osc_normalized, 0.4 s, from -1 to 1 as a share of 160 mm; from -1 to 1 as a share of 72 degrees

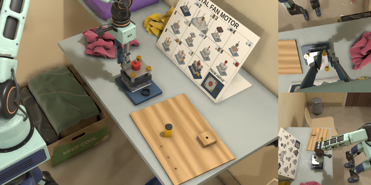R 535 147 120, 0 0 -100, -4 100 0, 27. Base. Camera -60 -761 1092, 41 55 -73, 80 -59 0

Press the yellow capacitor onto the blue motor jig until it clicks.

[0.000, 0.000, 0.044, 0.000, 0.000, 0.000, 0.61, 0.000, 0.000, 0.000]
